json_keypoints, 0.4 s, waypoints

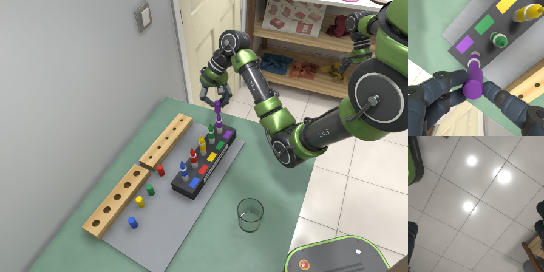R 661 -186 81, 0 0 -100, 100 0 0, 126, tips 0 -75 146, 12 74 147, -12 74 147. L 547 426 212, 0 -3 -100, 3 100 -3, 14, tips 0 15 145, 12 -17 147, -12 -16 146. Base. Camera -204 573 935, 64 -8 -76, -20 -98 -8
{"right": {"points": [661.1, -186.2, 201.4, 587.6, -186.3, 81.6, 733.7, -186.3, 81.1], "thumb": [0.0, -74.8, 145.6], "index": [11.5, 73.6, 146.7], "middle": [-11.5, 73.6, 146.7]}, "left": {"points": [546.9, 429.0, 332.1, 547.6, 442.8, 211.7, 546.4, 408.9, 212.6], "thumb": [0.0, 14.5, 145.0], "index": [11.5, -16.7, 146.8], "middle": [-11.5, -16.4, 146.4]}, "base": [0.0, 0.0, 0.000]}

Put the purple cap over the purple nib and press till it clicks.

{"right": {"points": [660.8, -185.8, 201.6, 587.3, -185.9, 81.9, 733.4, -185.9, 81.4]}, "left": {"points": [549.4, 427.9, 328.6, 549.3, 433.4, 208.3, 548.6, 413.4, 209.0], "thumb": [0.0, 5.9, 141.9], "index": [11.5, -8.9, 144.4], "middle": [-11.5, -9.5, 144.3]}}
